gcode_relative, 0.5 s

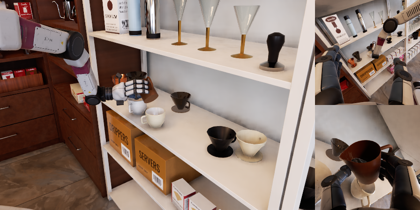R 625 -483 145, 23 -97 4, -70 -14 70, 59, tips 0 -43 145, 23 33 147, 0 34 147, -23 36 146. L 460 119 404, 30 -95 -8, -88 -24 -41, 126, tips 0 76 145, 23 -74 147, 0 -74 147, -23 -74 147. Camera -433 -729 535, 91 17 -39, 17 -99 -2

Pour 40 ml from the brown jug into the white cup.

T1 G91 G1 X-61.2 Y-55.3 Z-2.3 A0.5 B-0.5 C-0.2 S45.0
